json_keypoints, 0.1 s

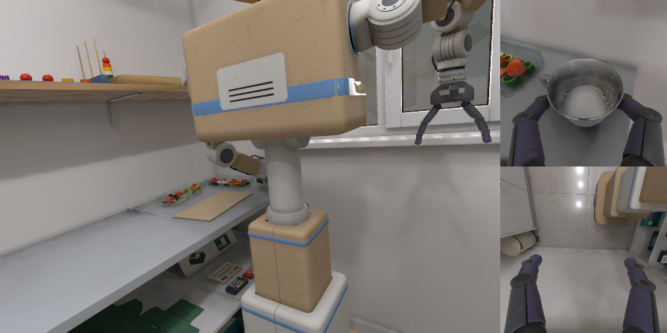R 248 -383 262, 0 0 -100, 0 100 0, 126, tips 0 -74 146, 0 74 147. L 503 366 38, 77 39 -50, 45 -89 -1, 81, tips 0 52 146, 0 -46 147. Base. Camera -646 -362 381, 79 58 -18, 57 -81 -12
{"right": {"points": [247.9, -383.5, 381.8, 247.6, -456.3, 261.7, 247.7, -310.2, 261.9], "thumb": [0.0, -74.4, 146.1], "index": [0.0, 73.6, 146.7]}, "left": {"points": [410.2, 318.9, 98.0, 525.6, 320.7, 37.8, 480.3, 411.0, 38.4], "thumb": [0.0, 51.6, 146.0], "index": [0.0, -46.1, 146.6]}, "base": [0.0, 0.0, 0.000]}

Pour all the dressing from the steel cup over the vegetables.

{"right": {"points": [248.0, -383.3, 381.7, 247.7, -456.4, 261.7, 247.8, -310.3, 261.7]}, "left": {"points": [410.3, 318.6, 98.0, 522.3, 327.1, 37.8, 483.6, 404.1, 38.4], "thumb": [0.0, 29.8, 144.5], "index": [0.0, -17.0, 141.6]}, "base": [0.1, 0.0, 0.000]}
